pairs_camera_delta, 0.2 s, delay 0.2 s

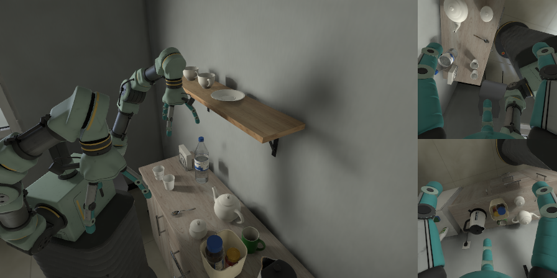R -233 149 574, 0 86 51, 25 -49 83, 142, tips 0 -82 147, 71 41 147, -71 41 147. L -125 -63 937, 0 86 51, -25 49 -84, 142, tips 0 82 147, 70 -41 147, -70 -41 147. Camera 1008, 0 -86 -51

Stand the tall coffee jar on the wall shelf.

R: position x=+0 y=+0 z=+0 | L: position x=+0 y=+0 z=+0 grip=-31 index index_x=-25 index_y=+15 index_z=+6 middle middle_x=+25 middle_y=+15 middle_z=+6
